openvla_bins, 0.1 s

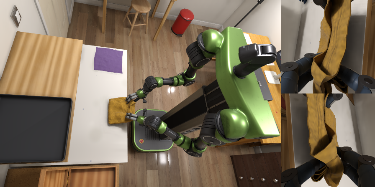R -93 63 1248, -86 50 11, -33 -39 -86, 1, tips 0 -8 143, 12 10 146, -12 12 146. L -90 165 1204, -89 -20 40, 33 33 89, 1, tips 0 7 143, 12 -10 146, -12 -13 146. Base. Camera 2041, 25 -39 -89

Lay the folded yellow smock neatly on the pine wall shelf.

127 128 127 128 128 128 0 128 128 128 128 128 128 128 128 128 127 128 127 128 128 128 0 128 128 128 128 128 128 128 128 128 128 128 128
